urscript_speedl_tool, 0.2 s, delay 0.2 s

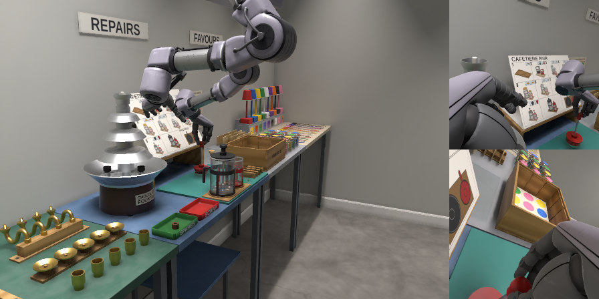R -102 343 1613, -2 100 0, 71 1 71, 14, tips 17 33 124, 22 63 125, 5 61 124, -12 43 56, -28 41 51. L -166 151 1150, 37 68 63, 69 25 -68, 96, tips 15 10 124, 26 -103 125, 5 -104 125, -16 -104 121, -39 -101 104. Base. Camera 513, 0 23 97, 100 -1 0

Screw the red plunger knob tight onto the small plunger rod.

speedl(in_tool([0.001, 0.001, -0.009, 0.01, 0.02, 1.85]), a=5) # right
rq_move(255) # right
set_thumb([-0.008, -0.002, -0.003]) # right
set_index([0.000, 0.000, 0.000]) # right
set_middle([0.000, 0.006, 0.006]) # right
set_ring([0.000, 0.000, 0.000]) # right
set_little([0.000, 0.000, 0.000]) # right
speedl(in_tool([0.000, 0.000, 0.000, 0.00, 0.00, 0.00]), a=5) # left
rq_move(0) # left
set_thumb([0.000, 0.000, 0.000]) # left
set_index([0.000, 0.000, 0.000]) # left
set_middle([0.000, 0.000, 0.000]) # left
set_ring([0.000, 0.000, 0.000]) # left
set_little([0.000, 0.000, 0.000]) # left
set_base([0.000, 0.000, 0.00])
